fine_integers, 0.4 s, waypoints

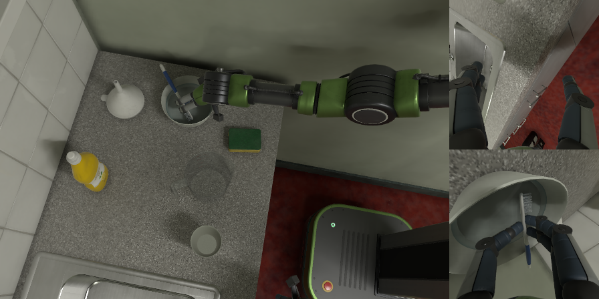R 824 -281 41, 63 6 -77, 51 72 47, 1, tips 0 -9 145, 12 8 146, -12 10 146. L 517 223 40, 64 0 -77, -73 -29 -61, 126, tips 0 75 145, 12 -74 147, -12 -74 147. Camera 649 172 1042, 3 -32 -95, -98 -18 3
82379,-28057,4089,9126,23227,4043,77,0,-906,14482,1152,805,14573,-1151,956,14631,51730,22258,3965,-21121,15595,-7669,12610,0,7519,14543,1152,-7408,14653,-1151,-7408,14653

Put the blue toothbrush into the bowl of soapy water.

82409,-28057,4063,9120,23223,4041,589,0,-1245,14517,1151,1127,14607,-1152,1307,14641,51744,22255,3933,-21129,15603,-7663,12610,0,7519,14542,1152,-7410,14652,-1151,-7410,14652
